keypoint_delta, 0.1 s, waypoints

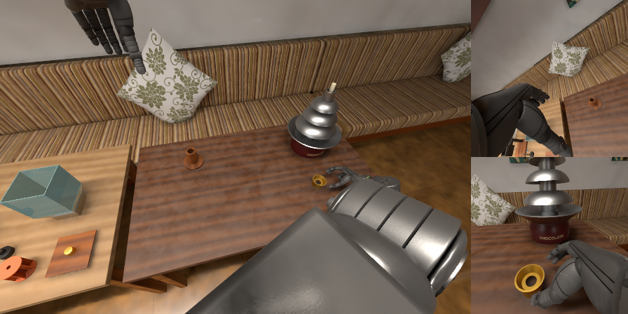R 411 671 431, -66 74 14, 20 0 98, 64, tips 13 1 104, 20 78 105, 5 78 105, -9 34 56, -18 33 50. L -171 124 316, 0 100 0, 58 0 -81, 81, tips 13 10 103, 18 -89 104, 3 -90 105, -11 -90 102, -24 -88 86. Camera 728, 0 77 64, 100 0 0

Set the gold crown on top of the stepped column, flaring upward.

R500499500501500504500501495t500501500i500500500m500500500r500500500l500500500 L500500499500500501500500501
